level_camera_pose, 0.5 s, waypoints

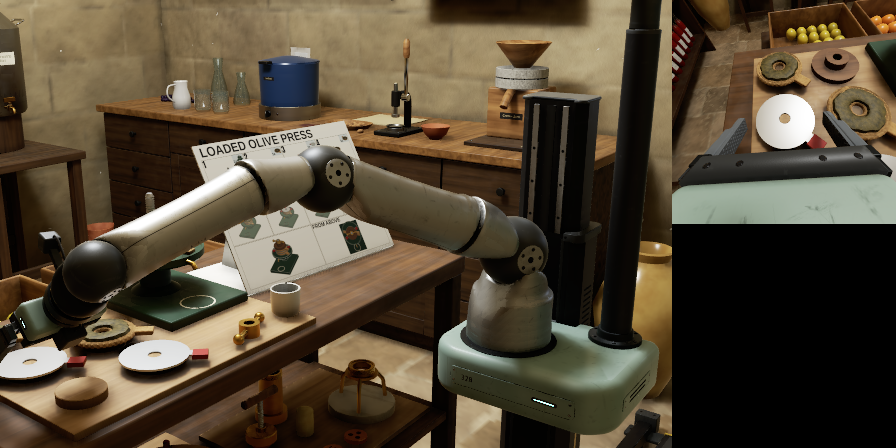R -432 480 1070, -58 65 50, 65 0 76, 110. Base. Camera 548, 0 28 96, 100 1 0
R392620518442565550565500576110 B500500500

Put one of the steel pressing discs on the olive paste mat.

R388628521442565550565500576110
